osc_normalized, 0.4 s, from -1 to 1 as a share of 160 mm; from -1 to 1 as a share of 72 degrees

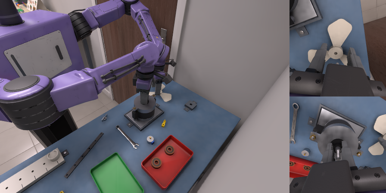R 463 132 103, 0 1 -100, -22 98 1, 20. L 456 295 39, 0 0 -100, -63 78 0, 49. Base. Camera 646 -289 544, -29 67 -68, 91 41 1

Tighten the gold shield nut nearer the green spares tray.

[0.003, 0.004, 0.006, 0.000, -0.002, 0.000, 0.23, 0.002, -0.003, -0.001, 0.000, 0.000, 0.000, -0.04, 0.000, 0.000, 0.000]
